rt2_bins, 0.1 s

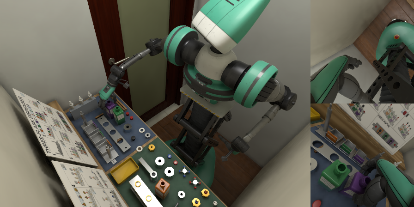R 389 -406 957, 0 0 -100, 100 -1 0, 57, tips 15 11 124, 24 82 125, 6 82 125, -10 40 66, -21 39 60. L 26 209 834, -37 -74 -56, 25 -66 71, 96, tips 15 12 123, 21 -106 124, 4 -106 125, -13 -107 122, -28 -104 102. Base. Camera 716 332 1846, -45 -47 -76, -72 70 0

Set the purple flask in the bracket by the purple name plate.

0 128 128 128 128 128 128 126 128 128 128 128 127 128 128 127 128 128 128 128 128 128 128 128 128 128 128 128 128 0 128 128 128 128 128 128 128 128 128 128 128 128 128 128 128 128 128 128
